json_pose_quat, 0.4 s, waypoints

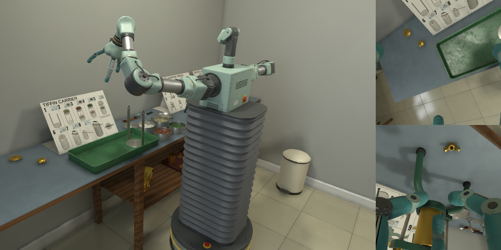R 361 -487 936, 42 12 -90, -2 99 12, 31, tips 0 -24 146, 20 12 146, -21 12 146. L 423 498 1262, 47 14 -87, 3 -99 -14, 142, tips 0 82 147, 71 -41 147, -71 -41 147. Base. Camera -668 1412 1564, 51 -78 -38, -82 -57 7
{"right": {"position": [0.361, -0.487, 0.936], "rotation": [0.213, 0.004, 0.975, 0.063], "gripper": 0.031, "thumb": [0.000, -0.024, 0.146], "index": [0.020, 0.012, 0.146], "middle": [-0.021, 0.012, 0.146]}, "left": {"position": [0.423, 0.498, 1.262], "rotation": [0.072, -0.967, 0.004, -0.243], "gripper": 0.142, "thumb": [0.000, 0.082, 0.147], "index": [0.071, -0.041, 0.147], "middle": [-0.071, -0.041, 0.147]}, "base": [0.000, 0.000, 0.000]}

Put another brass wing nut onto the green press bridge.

{"right": {"position": [0.339, -0.472, 0.864], "rotation": [0.167, -0.029, 0.986, -0.002], "gripper": 0.034, "thumb": [0.000, -0.025, 0.147], "index": [0.021, 0.013, 0.147], "middle": [-0.022, 0.012, 0.147]}}
